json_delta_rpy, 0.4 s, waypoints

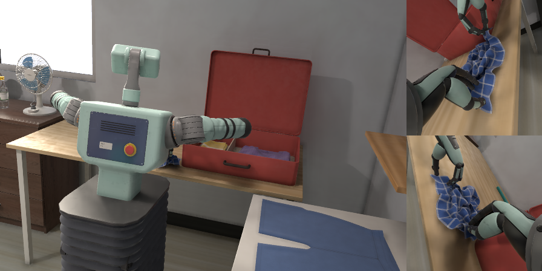R 436 -50 68, 0 0 -100, 84 54 0, 0, tips 12 36 102, 15 48 104, 4 48 104. L 435 117 29, 7 -7 -99, -74 67 -10, 30, tips 11 -18 104, 19 -61 106, 3 -60 106. Base. Camera -1212 -583 748, 93 21 -31, 25 -97 8

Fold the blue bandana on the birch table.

{"right": {"position": {"x": 0.0, "y": -0.2, "z": -0.2}, "thumb": {"thumb_x": 4.3, "thumb_y": 20.2, "thumb_z": -10.4}, "index": {"index_x": 2.1, "index_y": -16.9, "index_z": -7.8}, "middle": {"middle_x": 0.3, "middle_y": -7.4, "middle_z": -3.6}}, "left": {"position": {"x": -0.2, "y": 2.8, "z": -9.5}, "rotation": {"roll": 0.0, "pitch": 0.1, "yaw": -4.3}, "grip": 0.36, "thumb": {"thumb_x": 0.1, "thumb_y": -0.2, "thumb_z": 0.1}, "index": {"index_x": -1.0, "index_y": 1.0, "index_z": -1.0}, "middle": {"middle_x": 0.6, "middle_y": 0.1, "middle_z": 0.0}}, "base": {"forward": 0.0, "left": -0.1, "turn_left": 0.0}}
